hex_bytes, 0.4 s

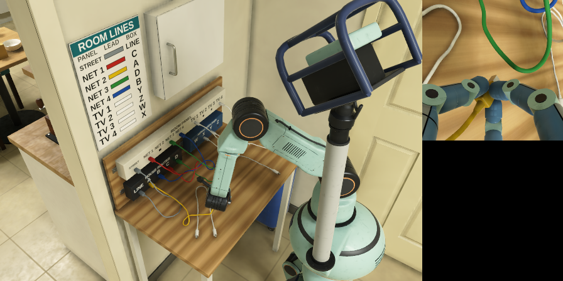R 29 1121 1014, 5 63 77, 92 -34 21, 7, tips 0 -13 146, 3 3 145, -14 9 146. Base. Camera 1200, 0 64 76, 100 1 0

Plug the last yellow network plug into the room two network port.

ACE7405BBA239A15C9FFF8008047F480080080080E7F57F3800800800
